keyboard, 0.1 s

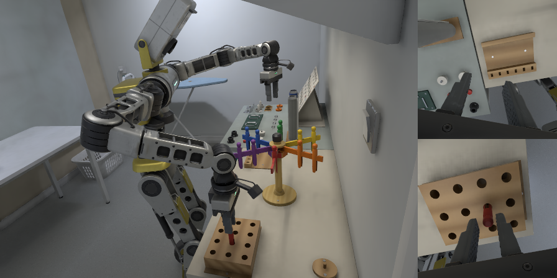R -11 518 577, -1 100 0, -31 -1 -95, 25. L 241 345 1169, 1 100 0, -68 0 -73, 45. Base. Camera 628, -5 40 91, 99 13 0

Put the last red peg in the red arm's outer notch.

R> f10
